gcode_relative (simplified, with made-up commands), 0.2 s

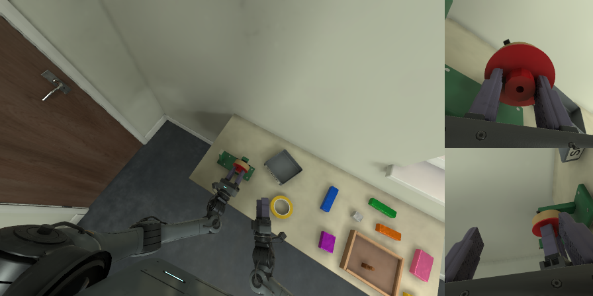R 333 -118 155, 95 32 0, 0 0 -100, 94. L 438 27 93, 99 -17 0, -15 -89 43, 41. Base. Camera 213 22 932, 35 14 -93, 38 -92 0

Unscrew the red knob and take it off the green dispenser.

T2 G91 G1 X0.1 Y0.1 Z-0.1 A23.5 B-4.1 C-0.9 S40.7
